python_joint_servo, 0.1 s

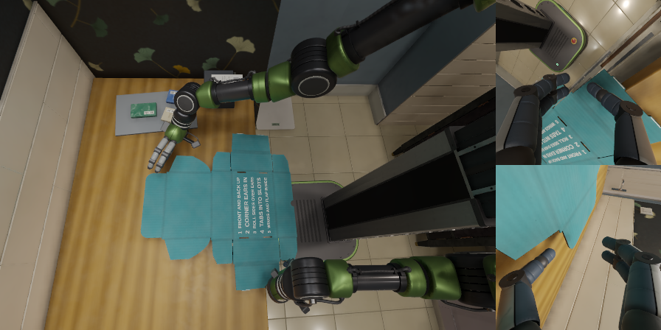R joints 6 30 40 32 -49 -90, 721 -125 936, 50 81 -31, -6 39 92, 70, tips 0 -44 145, 12 43 147, -12 43 147. L joints -3 -19 106 -16 -68 -139, 347 215 880, -21 -15 -97, 79 56 -26, 26, tips 0 22 145, 12 -21 147, -12 -21 147. Torso joints 792. Base. Camera 505 143 1675, -8 -33 -94, -100 6 7
right.servo_j([0.107, 0.520, 0.691, 0.565, -0.864, -1.571])
right.gripper.move(0.070)
right.move_thumb(0.000, -0.044, 0.145)
right.move_index(0.012, 0.043, 0.147)
right.move_middle(-0.012, 0.043, 0.147)
left.servo_j([-0.047, -0.324, 1.851, -0.284, -1.184, -2.419])
left.gripper.move(0.026)
left.move_thumb(0.000, 0.022, 0.145)
left.move_index(0.012, -0.021, 0.147)
left.move_middle(-0.012, -0.021, 0.147)
torso.move(0.792)
base.move(0.000, 0.000, 0.000)

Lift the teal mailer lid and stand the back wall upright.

right.servo_j([0.052, 0.539, 0.654, 0.553, -0.820, -1.526])
right.gripper.move(0.067)
right.move_thumb(0.000, -0.041, 0.145)
right.move_index(0.012, 0.041, 0.147)
right.move_middle(-0.012, 0.041, 0.147)
left.servo_j([-0.045, -0.322, 1.846, -0.283, -1.183, -2.420])
left.move_thumb(0.000, 0.022, 0.146)
